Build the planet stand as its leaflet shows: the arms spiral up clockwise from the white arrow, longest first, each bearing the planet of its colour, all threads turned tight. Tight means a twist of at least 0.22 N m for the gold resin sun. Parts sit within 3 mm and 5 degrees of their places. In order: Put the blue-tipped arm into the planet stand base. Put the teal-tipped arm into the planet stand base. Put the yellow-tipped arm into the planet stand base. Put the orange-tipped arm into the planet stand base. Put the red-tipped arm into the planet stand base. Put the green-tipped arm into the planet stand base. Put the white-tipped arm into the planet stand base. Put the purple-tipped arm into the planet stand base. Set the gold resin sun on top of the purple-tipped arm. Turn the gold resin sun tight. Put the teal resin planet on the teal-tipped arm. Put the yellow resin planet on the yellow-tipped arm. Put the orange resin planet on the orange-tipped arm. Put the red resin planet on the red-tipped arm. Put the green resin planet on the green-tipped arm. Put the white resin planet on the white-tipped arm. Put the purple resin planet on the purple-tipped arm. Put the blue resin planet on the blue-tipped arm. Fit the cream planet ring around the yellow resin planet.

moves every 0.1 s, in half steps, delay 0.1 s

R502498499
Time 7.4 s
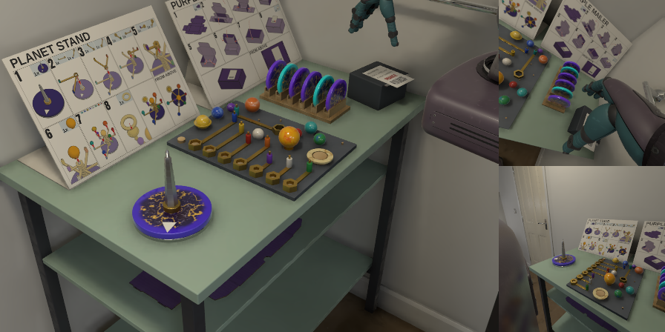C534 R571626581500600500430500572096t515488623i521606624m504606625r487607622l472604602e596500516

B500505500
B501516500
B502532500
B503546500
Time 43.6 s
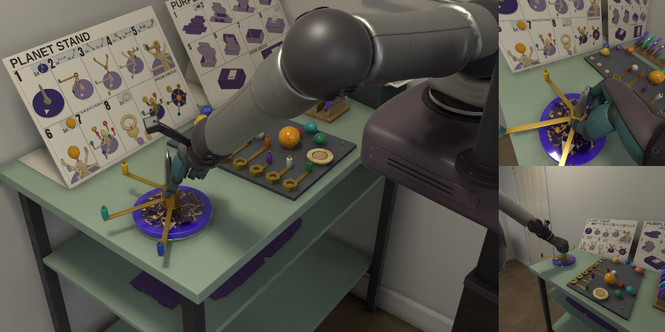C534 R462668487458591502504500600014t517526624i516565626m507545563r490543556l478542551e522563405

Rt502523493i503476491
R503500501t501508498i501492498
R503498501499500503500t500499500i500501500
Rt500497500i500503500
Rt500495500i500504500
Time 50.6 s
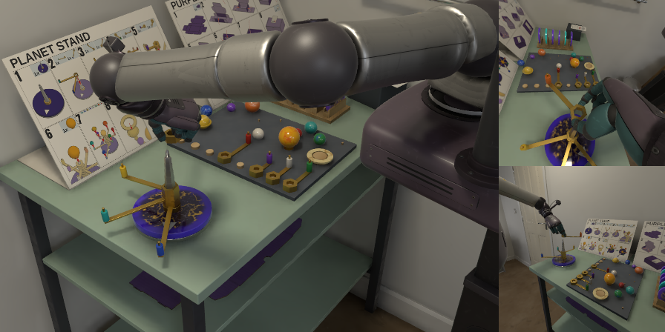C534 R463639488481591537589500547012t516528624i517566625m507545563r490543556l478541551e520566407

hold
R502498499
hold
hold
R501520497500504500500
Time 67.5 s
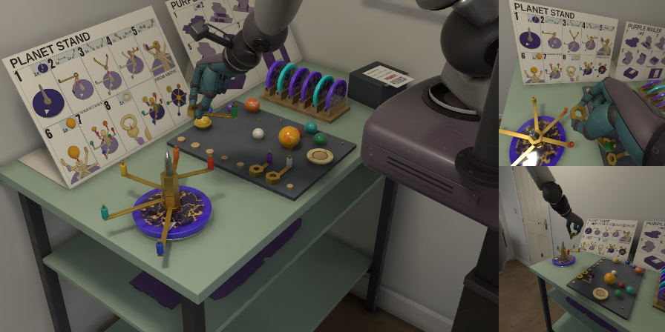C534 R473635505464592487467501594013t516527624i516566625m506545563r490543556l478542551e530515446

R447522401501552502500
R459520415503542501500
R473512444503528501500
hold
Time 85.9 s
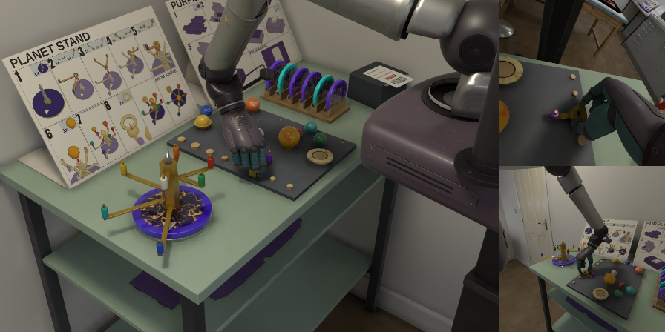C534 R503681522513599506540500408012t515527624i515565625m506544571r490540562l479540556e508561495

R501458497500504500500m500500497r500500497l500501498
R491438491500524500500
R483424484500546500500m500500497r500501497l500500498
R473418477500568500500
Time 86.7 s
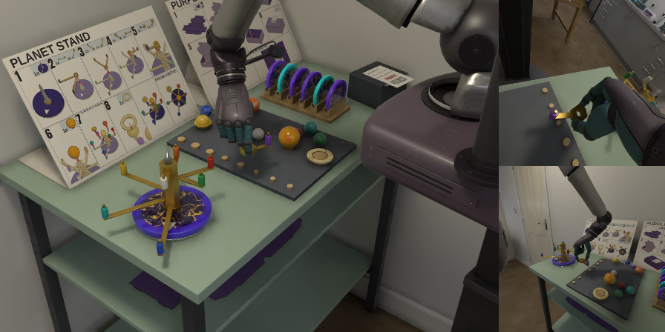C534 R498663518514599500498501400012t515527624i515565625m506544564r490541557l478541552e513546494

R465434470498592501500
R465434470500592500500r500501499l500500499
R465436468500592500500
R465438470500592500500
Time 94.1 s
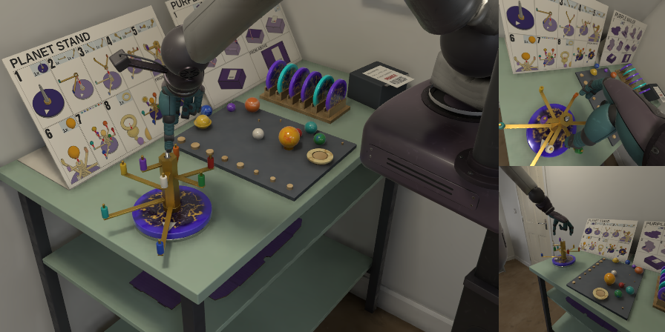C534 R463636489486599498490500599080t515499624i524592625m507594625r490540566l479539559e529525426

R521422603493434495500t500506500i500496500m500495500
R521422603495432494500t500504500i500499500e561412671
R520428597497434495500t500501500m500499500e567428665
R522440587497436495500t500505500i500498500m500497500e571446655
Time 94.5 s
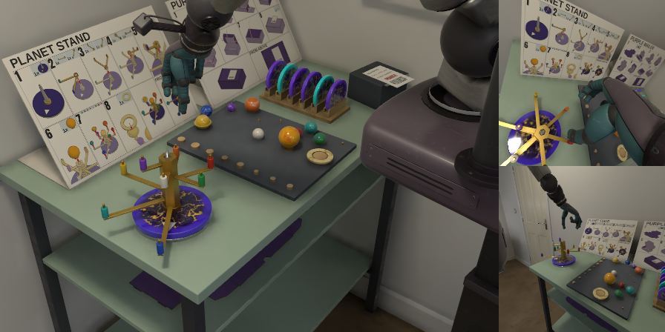C534 R466625503492599491459505591062t515509624i524587626m506586625r490540566l479539559e536510448

R525454579498440496500t501500500i500499500m500499500e569462647
R529464573498442496500t500499500i500498500e570478639
R534478570500442496500t500498500e570490635
R541492567499440494500e568500631
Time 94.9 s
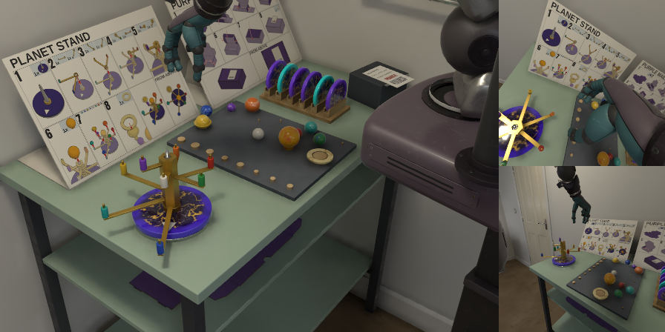C534 R469618516499599487431508572060t515510624i524585626m506584625r490540566l479539559e546503472

R551508564499438494500e566512630
R562528563499430494500e565524638
R575550563501420493500e572542647
R590572561503414492500e575560655
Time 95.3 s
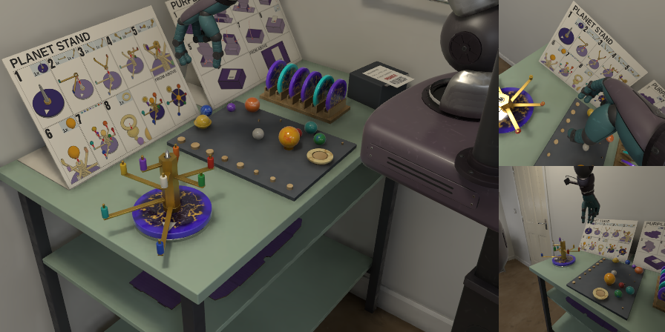C534 R476618526507599488412512546060t515509624i524585626m506585625r490540566l479539559e556504492

R601592557503410492500e577576654
R608606552504410494500
R614618547505408493500
R614626542505410493500
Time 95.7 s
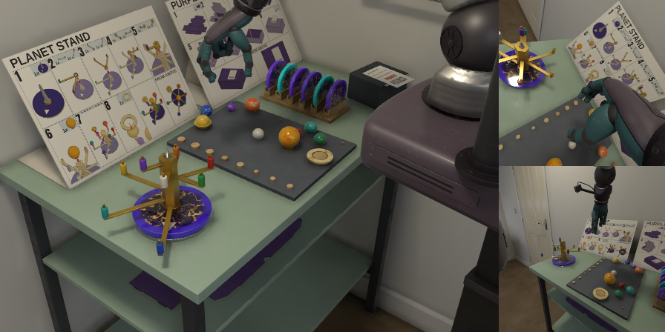C534 R491632536516599495401516501060t515509624i524585626m506585625r490540566l479539559e568514516

R615628540508410494500
R609622536506416495500
R601610533507424496500
R584592526507436496500
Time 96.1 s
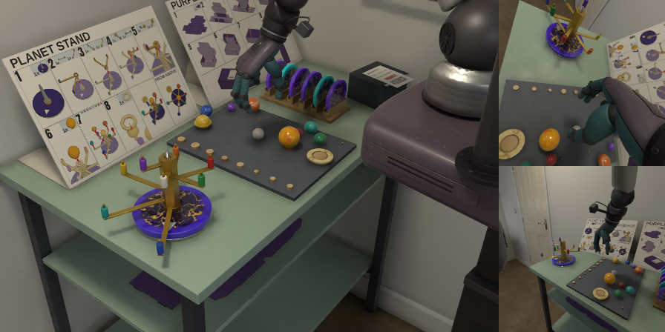C534 R509652543519598508413521455060t515509624i524585626m506585625r490540566l479539559e577530533

R566572521505450497500
R542546513504468498500
R523522507502482499500
hold
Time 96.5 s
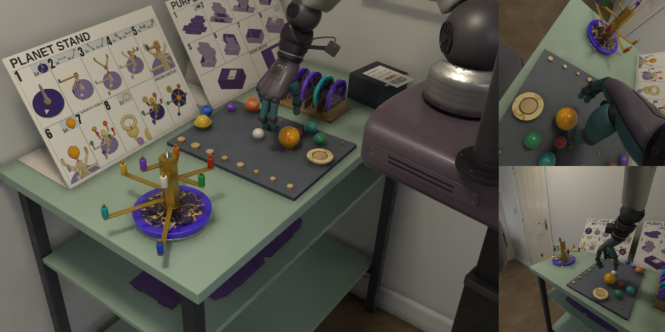C534 R520664547517597516431523431060t515509624i524585626m506585625r490540566l479539559e582541540

hold
R501500497
hold
hold
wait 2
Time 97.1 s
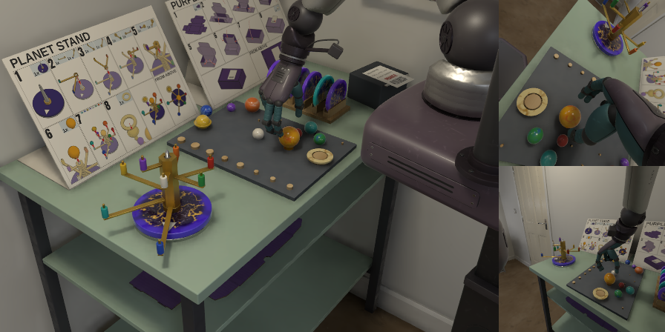C534 R521666548517597517433524429060t515509624i524585626m506585625r490540566l479539559e582542540

R501500497
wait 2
R503520501
R505540506
R507554510
R508552512
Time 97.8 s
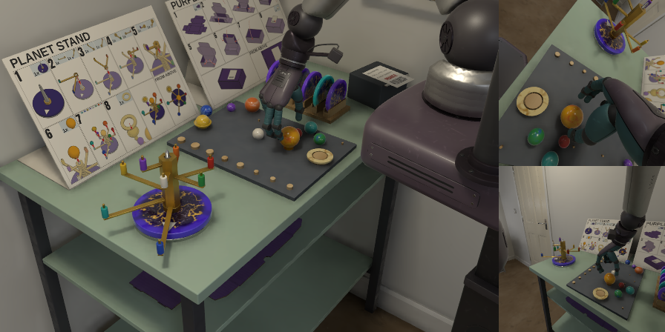C534 R522669548517597517433524429060t515509624i524585626m506585625r490540566l479539559e581544541

R507536505
R505520502
hold
hold
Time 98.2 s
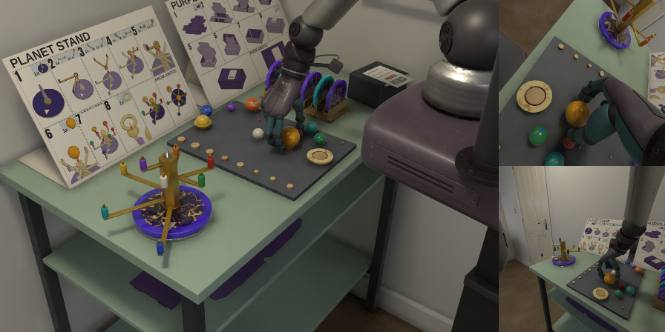C534 R523675549517597517433524429060t515509624i524585626m506585625r490540566l479539559e581549543

hold
hold
Rt500512500i500489500m500488500
Ri500488500
Rt500511500i500489500m500489500
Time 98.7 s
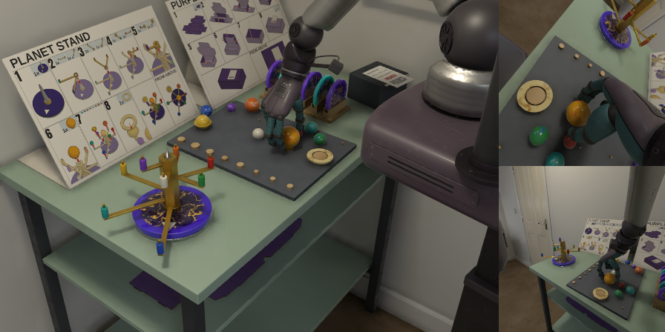C534 R523675549517597517433524429049t515515625i524579626m506579626r490540566l479539559e581549543

Rt500508499i500497500m500497499r500500499
Rt502522495i499492498m500491497r500500497l500500498
Rt503535489i498486496m499485494
R499496498i498485496r500500497l501500497
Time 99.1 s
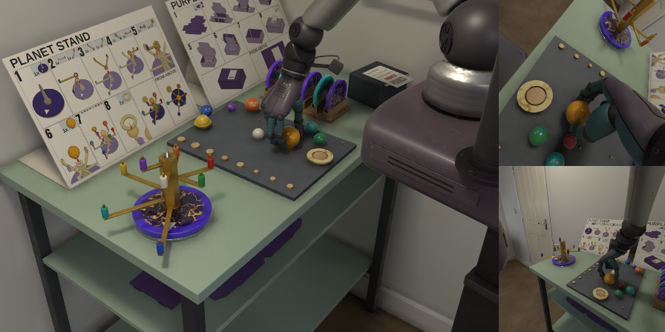C534 R523675549517597517433524429042t515519624i524575626m506576625r490540564l479539558e581549543

R499492498t503535489i498481496m499480494r500500497
R499482498t503534489m500481494l501501498
R501470497t502532489i498483496m500482494r500500497l500500498
R489452486500492500500t502530491i498485497m500485495l500500498
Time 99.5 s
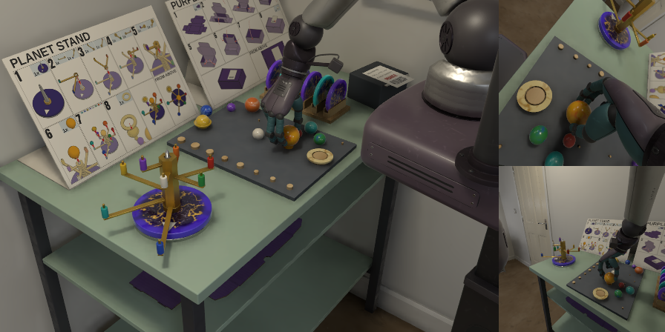C534 R523674550517597517433524429041t516519625i524574625m506575625r490540561l479540555e581549543

R468434462500474500500t501526493i499488497m500487496r500501497l500500498
R439422434501454502500t501523495i499489498m500488497l500501498
R415420408500436500500t501522495i499490498r500501498l500501498
R401426393500424500500t501521495m500489497r500501498
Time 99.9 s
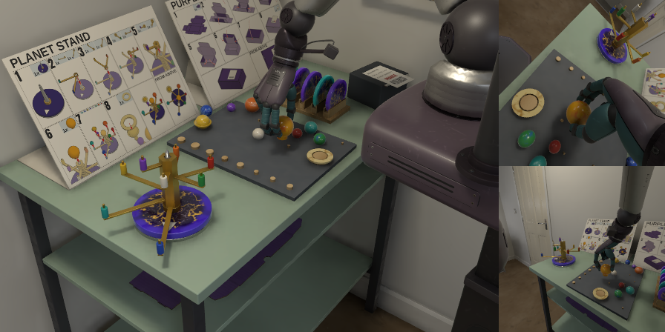C534 R517664544513597519444524420041t515519625i524575625m506575625r490541558l479540553e579543540

R395430384500418500500t501520495i499491498l500501499
R394434383500416500500t501522495i499490498r499501499l500501499
R391436382500416500500t501525494i499488498m500487497r499501499
R391436382500416500500t501528493i498487498m500486496r500502499
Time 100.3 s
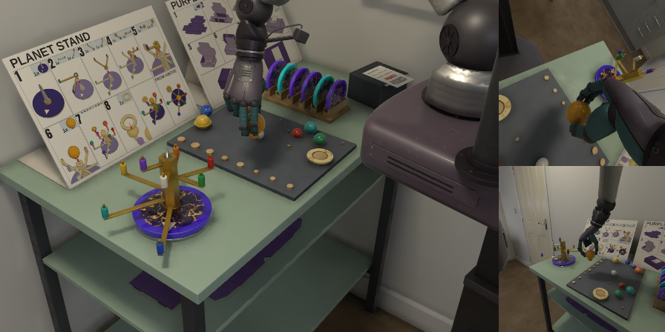C534 R500653526504597524484524404041t515519624i524575625m506575625r490542556l478541551e566538536

R390436380500416500500t501529492i498486497m500485495
R391438382500416500500
R391438382500416500500t502528493i499487498m499485496
R397442388500418500500
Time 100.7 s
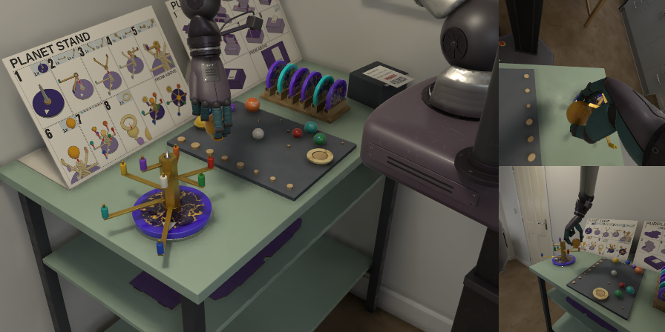C534 R481644508493597523529524407041t514519624i524574625m507575625r490543556l478541551e549538529

R405446397500426500500t503527493i498488498m499486496
R420454414500436500500t503525493i498489497m500487496
R437462430501448502500t502523495i499490498m500488497
R457472452500464500500t502522495i499490498
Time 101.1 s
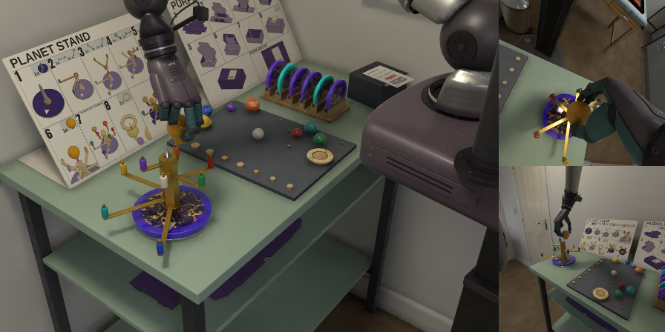C534 R466636492485597518563524426041t515519624i524574625m506575625r490543556l478541551e533541519

R477484471t502523495
hold
hold
R502496499501498502500
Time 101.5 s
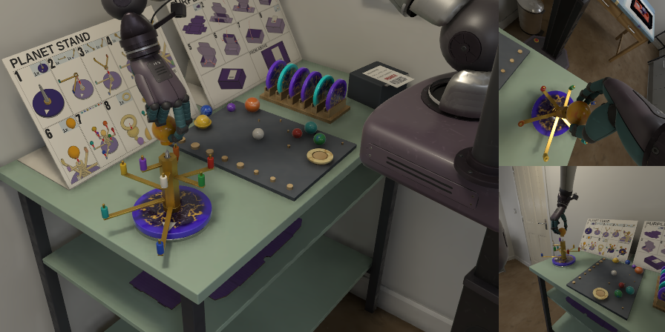C534 R461633487483597516571524434041t515518624i524574625m506575625r490543556l478541551e527543514

hold
hold
R502506499
R500516500
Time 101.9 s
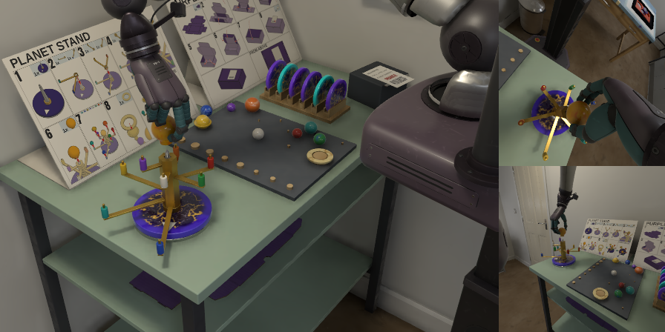C534 R461633487482597516572524435041t515519624i524575625m506575625r490543556l478541551e527542513

R500524500
R501524502
R503524501
R504522500
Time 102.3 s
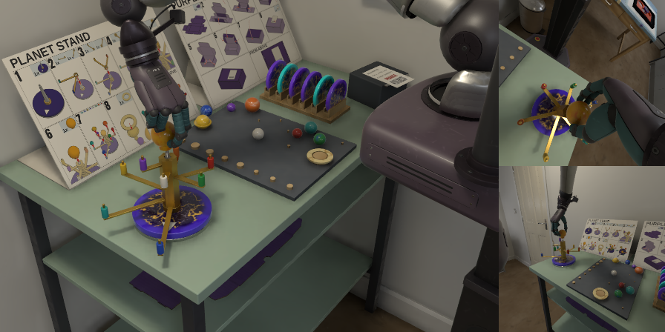C534 R461637487482597516572524435041t515518624i524575625m506575625r490543556l478541551e526544513

R504520500
R504516498500506500500
R502510499500536500500
R501504497500572500500
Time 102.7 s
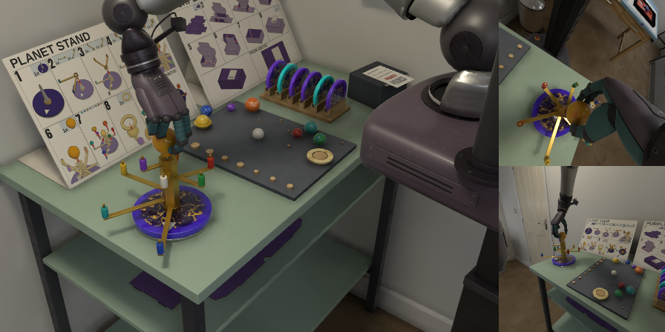C534 R461640487483597517571524434041t516519624i524575625m506575626r490543556l478541551e525546514

R498500496499608503500
R496500497498632501500t500524494i498488498m500487496
R495500498498644501500
R495500498498650501500
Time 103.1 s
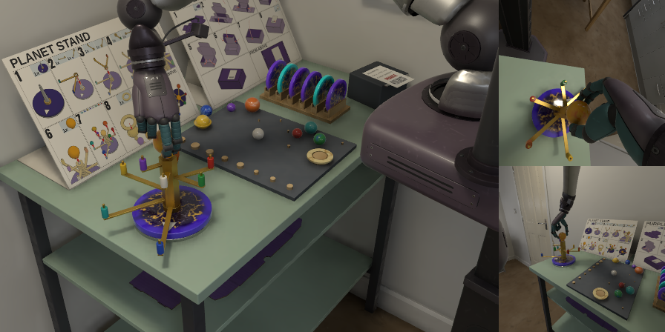C534 R461640487494597524524525406041t516519624i524575625m507575625r490543556l478541551e529543516

R496500500498652501500
R496500500498654501500
R495500503498654501500
R497500504499654503500
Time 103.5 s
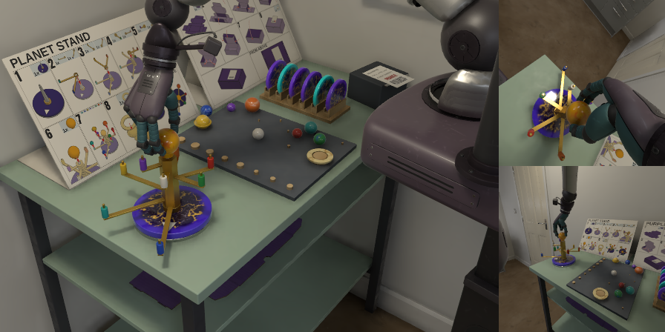C534 R461640486514597521447525419041t515518624i524574625m507575625r490543556l478541551e535532513

R497502504501654502500
R500502504501652502500
R501502506501650502500
R502500508501646502500t504527494i499490498
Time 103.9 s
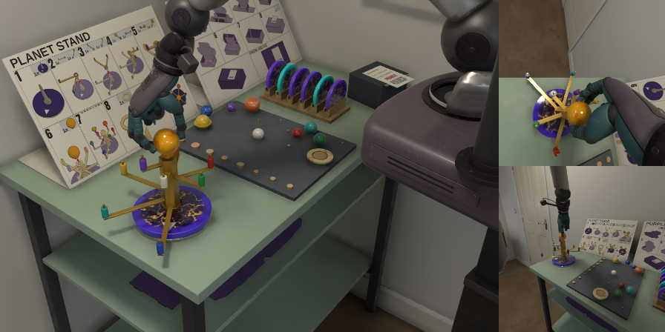C534 R461641486525597504404525485041t513518624i523573625m507575625r490543556l478541551e533519494

R504500507501644502500
R505500506503644501500
R507500505503646501500
R506500504504648500500
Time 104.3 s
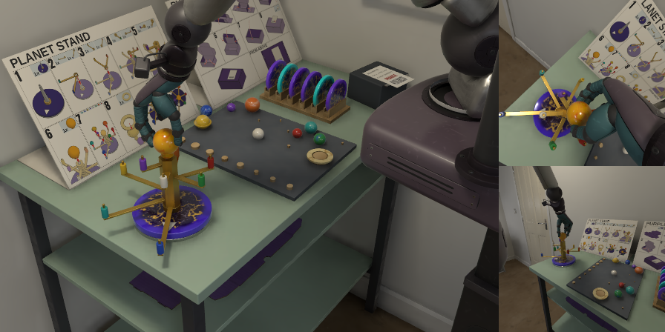C534 R460641487520597484422526557041t513518624i524573625m507575625r490543556l478541551e527516463

R508500503504652500500
R507500501504652498500
R508500498502654499500
R508500498502652499500t505526494
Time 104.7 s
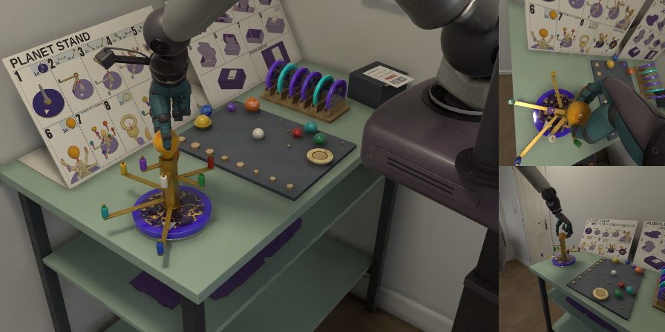C534 R460641487502597475490525596041t513518624i524573625m507575625r490543556l478541551e523526437

R509500496501650497500
R508500494501646497500
R505500493501628497500
R504500494501606497500
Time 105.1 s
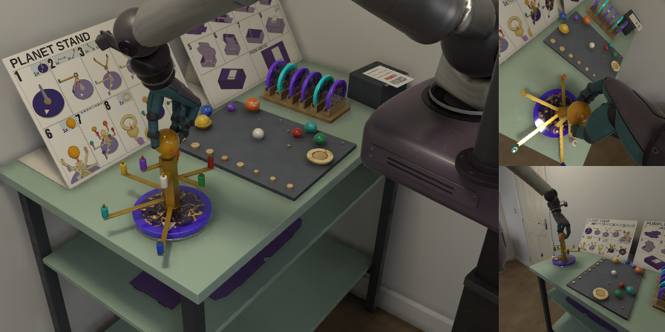C534 R461641487483597481563525574041t513519624i524574625m506575625r490543556l478541551e517538430

R504500494499586498500
R502500495499576498500
R503500496497560499500t506524494i498488497m499485496
R501500497497544499500
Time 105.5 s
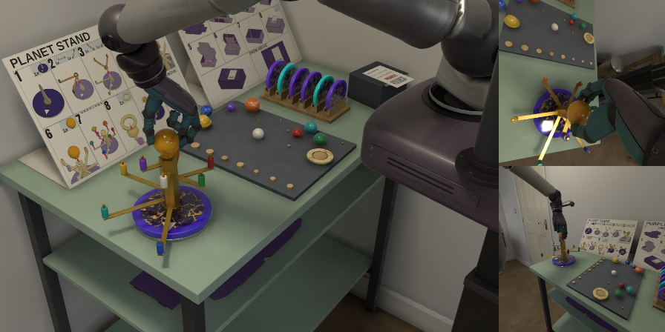C534 R461641487476597492590525535041t514520624i524575626m507576625r490543556l478541551e513543432

R501500497497526499500
Rt504526493i499485497m500484495
Rt504527493
Ri499484497
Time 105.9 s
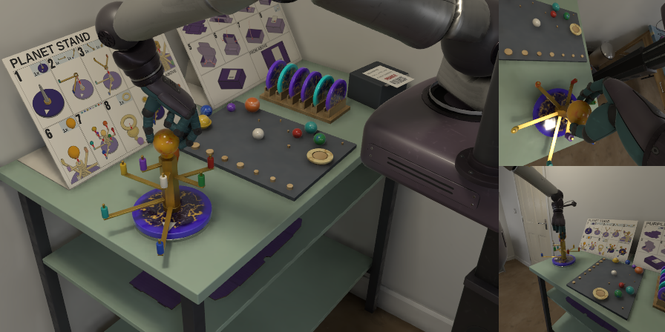C534 R461641487475597495595525520041t516520624i524576625m506576625r490543556l478541551e512544434

hold
Rt503527493
Rt503524494i498486498m500485496
Rt501511498i499494499m500493498
Rt500499500i500501500m500501500
R499498498t500497500i500502500m500502500
R500498500499498498500t500495500i500504500m500504500
R500500500499474498500t500490500i500507500m500507500r500499502l500499502
